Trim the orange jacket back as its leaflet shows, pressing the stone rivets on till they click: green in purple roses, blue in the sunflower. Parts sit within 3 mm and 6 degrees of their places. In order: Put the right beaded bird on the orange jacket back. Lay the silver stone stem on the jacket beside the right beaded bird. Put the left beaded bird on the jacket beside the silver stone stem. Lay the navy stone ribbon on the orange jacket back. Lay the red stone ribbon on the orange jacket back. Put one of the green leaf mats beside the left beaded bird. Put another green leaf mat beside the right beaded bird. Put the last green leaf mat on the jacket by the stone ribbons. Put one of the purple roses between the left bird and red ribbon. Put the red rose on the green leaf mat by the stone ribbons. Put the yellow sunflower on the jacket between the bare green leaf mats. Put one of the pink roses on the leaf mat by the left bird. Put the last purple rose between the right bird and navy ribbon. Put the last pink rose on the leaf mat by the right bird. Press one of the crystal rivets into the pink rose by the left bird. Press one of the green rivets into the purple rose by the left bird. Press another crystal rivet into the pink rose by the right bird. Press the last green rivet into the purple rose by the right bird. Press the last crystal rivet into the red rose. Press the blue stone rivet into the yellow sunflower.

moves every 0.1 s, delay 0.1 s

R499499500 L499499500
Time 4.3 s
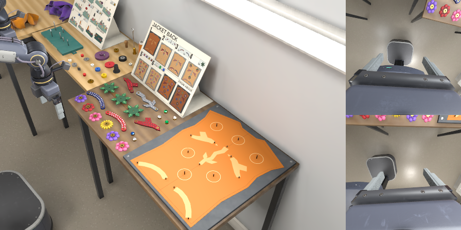C543 R392712487500600500570500429110e326624457 L333705564500600500570500429110e258623567

B500498501
B501492504
B503484509
B504476513
L500500499 B505469517
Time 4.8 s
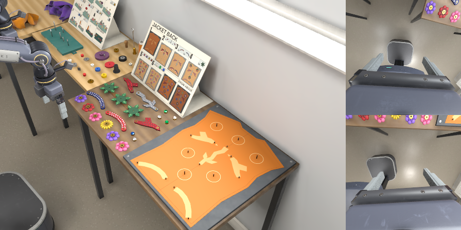C543 R398712487500600500572500430110e333624455 L337704562500600500572500430110e262623563

B506462521
B507456524
B509449528
B510445530
B511439534
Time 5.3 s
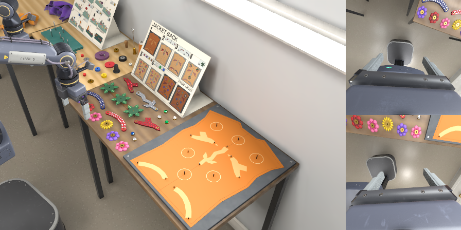C543 R420712485500600500578500438110e358624448 L352705555500600500578500438110e277623549

B511436535
B512433537
B512432537
B512430538
B512432537
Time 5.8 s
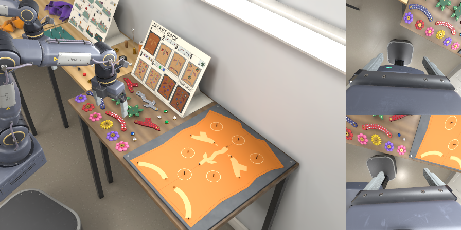C543 R453713487500600500586500449110e396624442 L375705546500600500586500449110e302623530

B513432538
B512434537
B511438534
B510440532
B509445530
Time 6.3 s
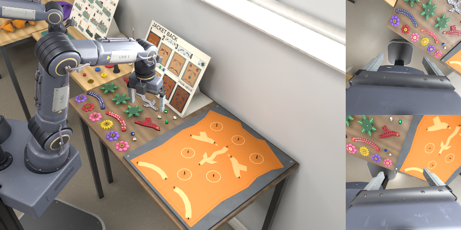C543 R483712494500600500592500461110e434624441 L399705542500600500592500461110e328623515

B508451527
B508457524
B506463520
B505469517
B504478512
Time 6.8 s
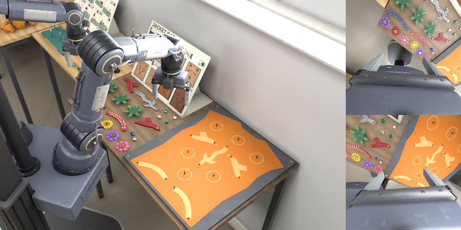C543 R502713500500600500595500470110e457624443 L414705540500600500595500470110e346623508

B502485508
B501493504
hold
hold
hold
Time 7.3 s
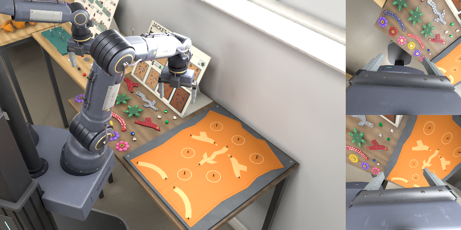C543 R505712501500600500596500471110e462624443 L416705540500600500596500471110e349623507

hold
hold
hold
R498500499 L498501500
R498502499 L498502500
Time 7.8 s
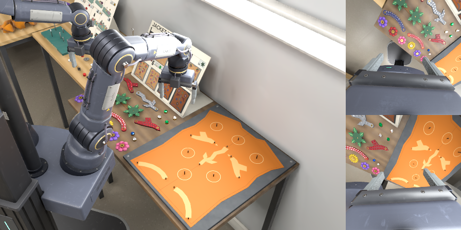C543 R505713501500600500596500471110e462624444 L416705540500600500596500471110e349623507

R499502500e500504500 L499503499e500504500
R499503500e500506500 L499503499e500506500
R499503499e500506500 L499503499e500506500
R499503499e500504500 L498503499e500504500
R499503499e500504500 L498504499e500504500
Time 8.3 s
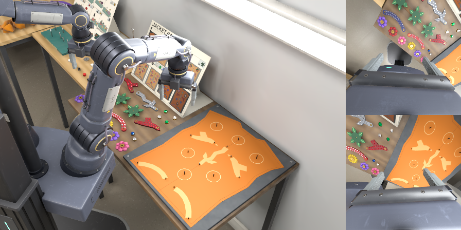C543 R505715501500600500596500471110e462626444 L416707540500600500596500471110e349626507

R498503499e500505500 L499504500e500505500
R498503500e500504500 L499503500e500505500
R499503500e500503500 L499502499e500503500
R499502499e500503501 L499502499e500503500
R499501499 L499502499
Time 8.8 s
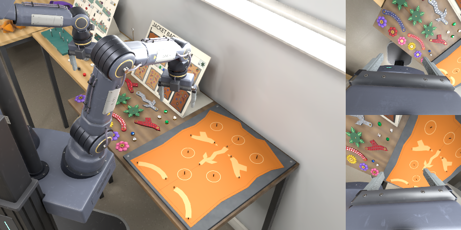C543 R505717501500600500596500471110e462628444 L416709540500600500596500471110e349627507

hold
hold
hold
R497500502500499500460 L495500500
R494499507500498500460 L489500501
R489499516500497500460 L478499503
